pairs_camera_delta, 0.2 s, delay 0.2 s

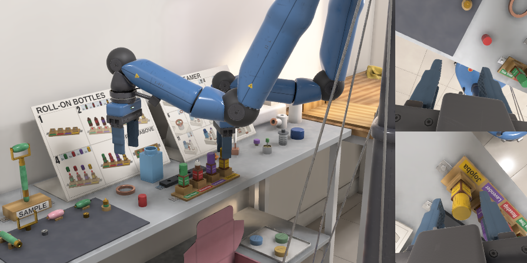R 84 63 1722, 1 95 31, 21 30 -93, 52. L -189 38 1427, 1 95 31, 45 -28 85, 54. Base. Camera 681, -1 -95 -31

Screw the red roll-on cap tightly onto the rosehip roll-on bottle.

R: position x=+0 y=-23 z=-6 | L: position x=+6 y=+19 z=+21 rotation rx=-0.1 ry=-9.0 rz=-2.9 | base forward=+0 left=+0 turn_left=+0.0
